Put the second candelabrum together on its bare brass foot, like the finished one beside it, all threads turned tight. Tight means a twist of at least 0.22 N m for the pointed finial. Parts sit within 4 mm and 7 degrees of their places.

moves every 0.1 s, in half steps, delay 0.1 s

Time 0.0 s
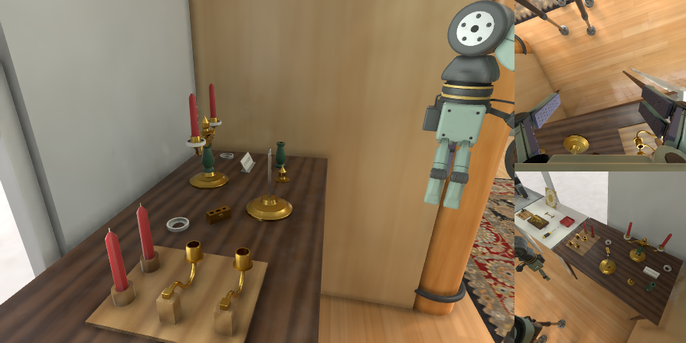C523 R579558364500600500450500414120e641532308

hold
R500494500
R500482500e500482500
R500470500e500466500
R500466500e500464500
R500476500e500476500
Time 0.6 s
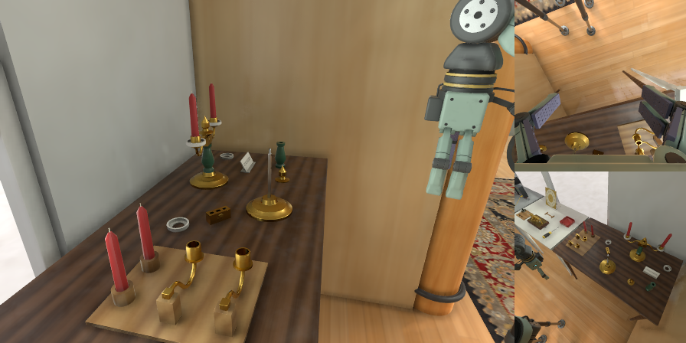C523 R579553364500600500450500414120e641528308

hold
hold
hold
hold
R500500500
B504498504
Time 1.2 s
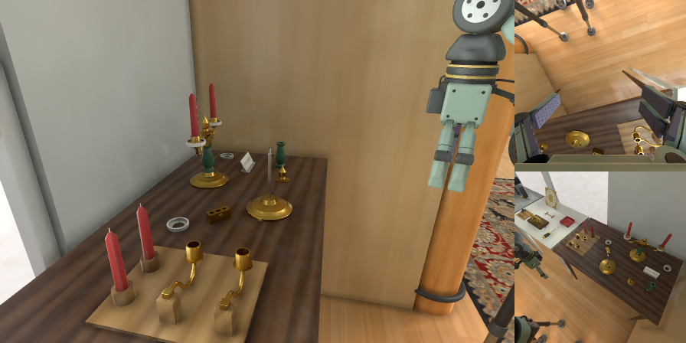C523 R579551364500600500450500414120e641525308

B511493511
B521488521
B530483530
B538478538
B544475545
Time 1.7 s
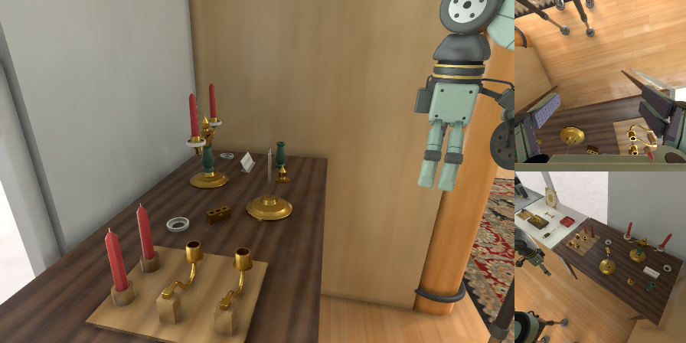C523 R574551365500600500456500410120e640525313

B550473550
B554471554
B557469557
B559468559
B558468558
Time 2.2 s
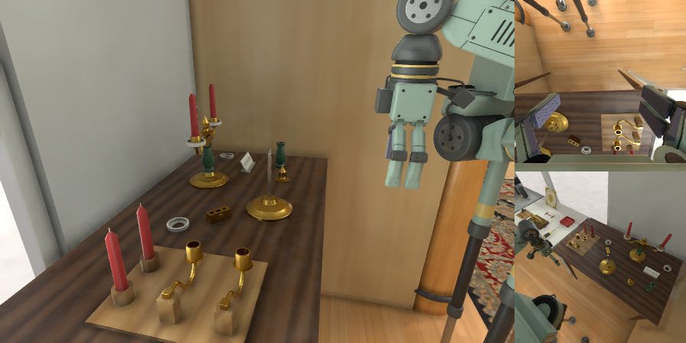C523 R558551367500600500475500403120e634525329

B556469557
B552472553
B547475547
B539478539
B532481533
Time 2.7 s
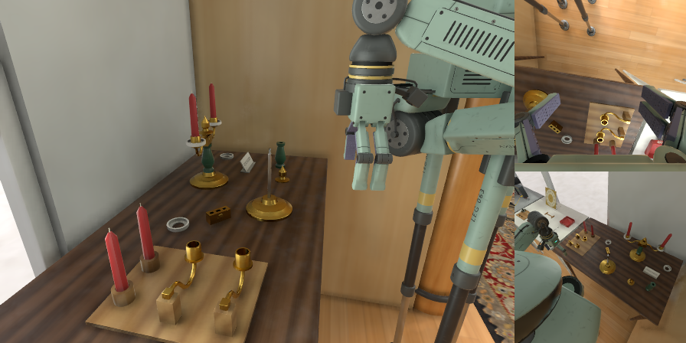C523 R542551366500600500495500400120e624525344

B523487524
B514492514
hold
hold
hold
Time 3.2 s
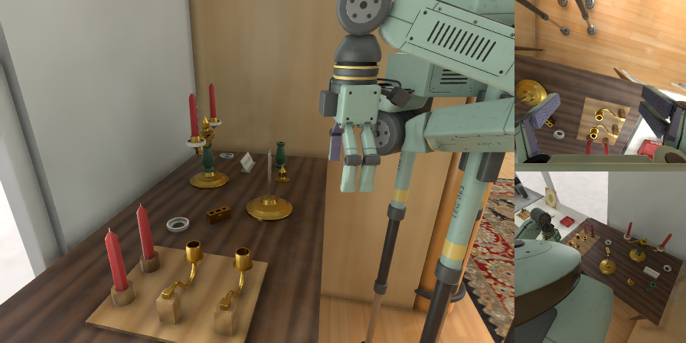C523 R537551365500600500501500400120e619525349

hold
hold
hold
R500498502500500500460
R498492518500502500460e504476509
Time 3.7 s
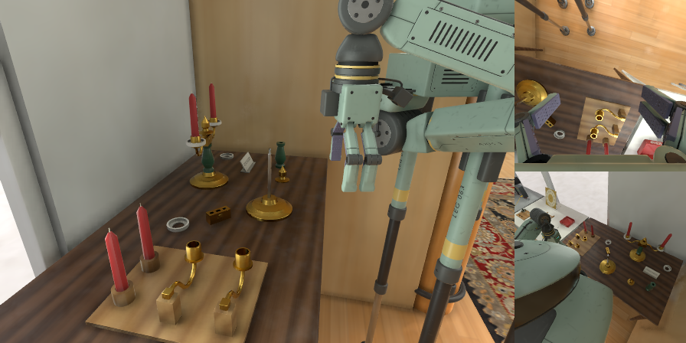C523 R538551365500600500501500400120e620525349

R497488538500506500460e508452520
R496492567500510500460e496456516
R493498589500512500460e481468504
R491504599500514500461e464476496
R491510605502514500500e449484488
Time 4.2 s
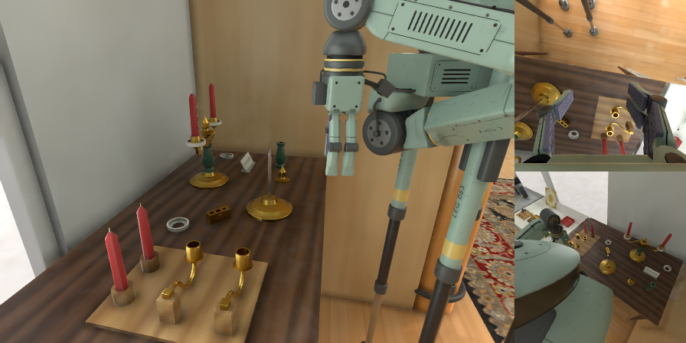C523 R536550381500600499493499400083e618516351

R491512607502516500500e432490482
R491512607502518500500e411498477
R491514607502518500500e397496482
R491516607502518499500e388492488
R491516607502518499500e375488497
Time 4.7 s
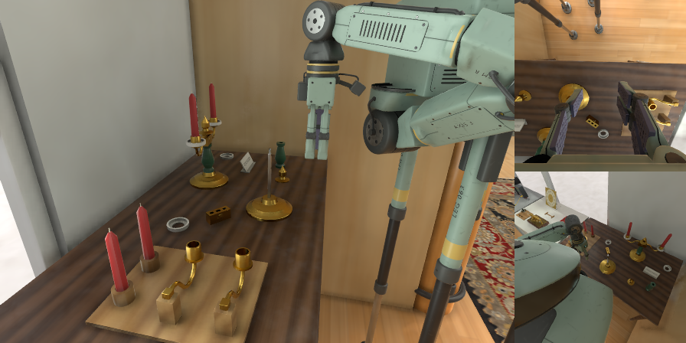C523 R534553410500600499478499403058e598512347

R491516605502518500500e359498505
R491516605502518500500e346504517
R491518607502518500500e341502536
R490516604502518500500e341508553
R490516604502520500500e338522566
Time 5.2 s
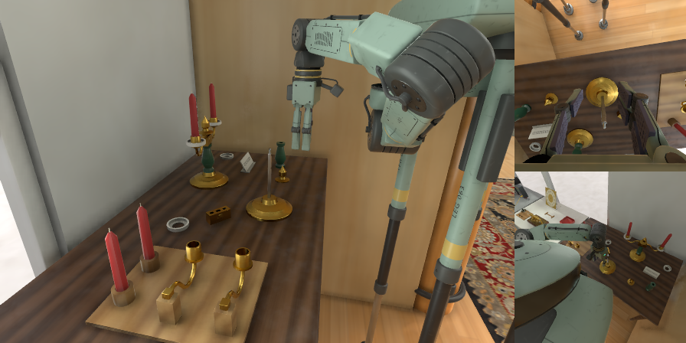C523 R531558439500600499461499408058e559510351

R490518604502520500500e357514581
R491518605502518500500e379508593
R491518605502518500500e389514603
R491520607502518500500e393528612
R491520609502518500500e411520615
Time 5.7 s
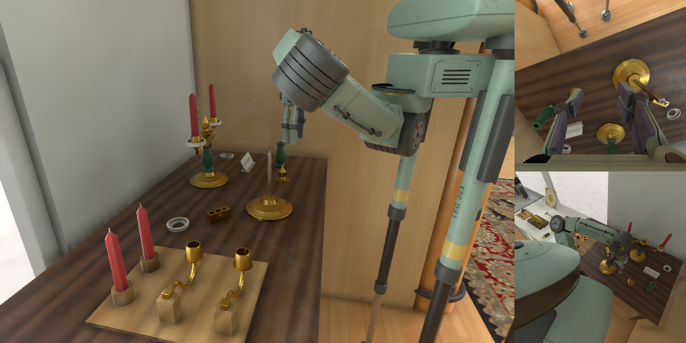C523 R529563467500600499445499416058e522512375

R491520607502518500500e439502611
R490520604502518500500e452502606
R489520606502518500500e449528611
R490524604502516500500e457534611
R490526604502516500500
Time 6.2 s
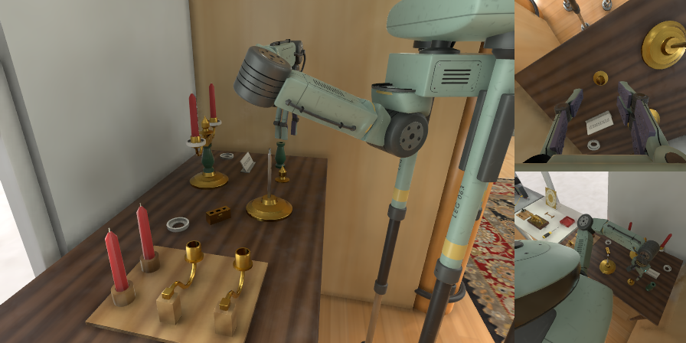C523 R526568496501600499432500427058e503516406

R490526602501514502500
R491526599501512502500
R492528586504510501500
R492528568504508501500e500512560
R493524546
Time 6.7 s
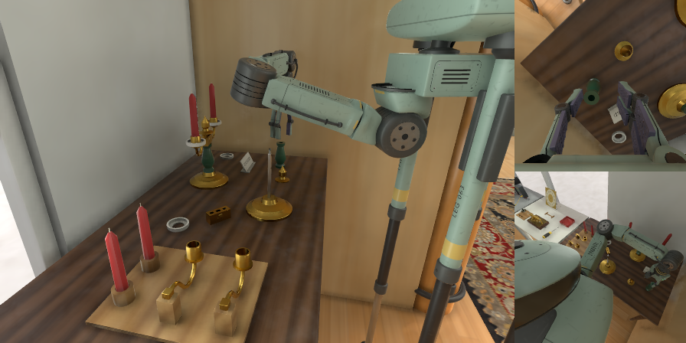C523 R524576521501600499424500435058e499522433

R496518526
R498512510
hold
R500500500500500500500
hold
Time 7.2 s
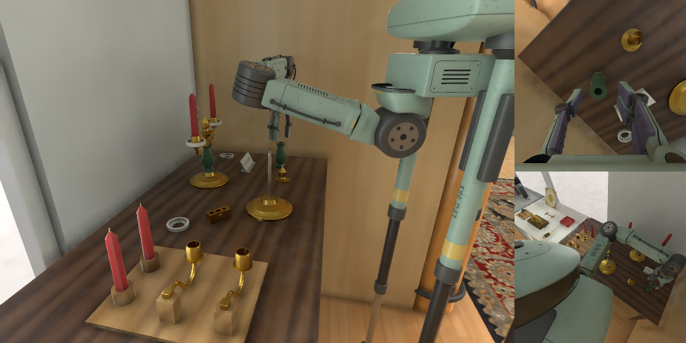C523 R523579526500600500423500436058e499523439

hold
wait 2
R499512504
R500526508
R501538506
R501540502500500500487
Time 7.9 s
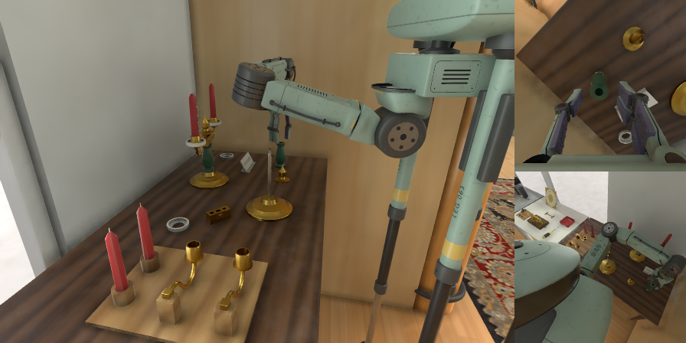C523 R523582527500600500423500436058e498525440

R501530502
R500520500
R500510500
hold
hold
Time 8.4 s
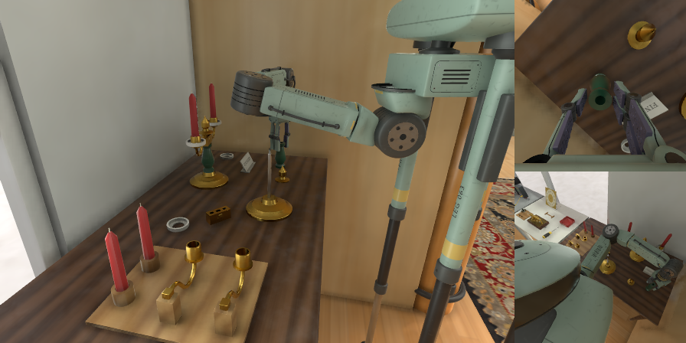C523 R523589527500600500423500436045e497529441

R500500500500500500482
hold
hold
hold
hold
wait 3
